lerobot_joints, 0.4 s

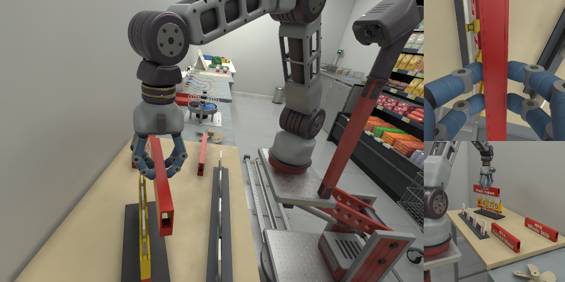R joints -41 28 85 0 67 -158, 731 389 228, -1 0 -100, -95 -32 1, 16, tips 18 -15 146, 18 17 146, -18 17 146, -18 -15 146. Torso joints 412. Camera 644 769 499, -4 -89 -45, -99 -2 12
{"j1.pos": -40.8, "j2.pos": 28.5, "j3.pos": 85.5, "j4.pos": 0.2, "j5.pos": 66.6, "j6.pos": -157.9, "grip.pos": 13, "thumb_x.pos": 18.4, "thumb_y.pos": -15.0, "thumb_z.pos": 145.8, "index_x.pos": 18.4, "index_y.pos": 17.2, "index_z.pos": 145.7, "middle_x.pos": -18.4, "middle_y.pos": 17.1, "middle_z.pos": 145.7, "ring_x.pos": -18.4, "ring_y.pos": -15.1, "ring_z.pos": 145.9, "t1.pos": 412.1}

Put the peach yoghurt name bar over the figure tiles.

{"j1.pos": -39.9, "j2.pos": 31.1, "j3.pos": 81.5, "j4.pos": 0.2, "j5.pos": 67.8, "j6.pos": -158.6, "grip.pos": 1, "thumb_x.pos": 18.4, "thumb_y.pos": 0.8, "thumb_z.pos": 138.9, "index_x.pos": 18.4, "index_y.pos": -6.3, "index_z.pos": 135.0, "middle_x.pos": -18.4, "middle_y.pos": -6.4, "middle_z.pos": 135.0, "ring_x.pos": -18.4, "ring_y.pos": 7.7, "ring_z.pos": 135.0, "t1.pos": 412.1}
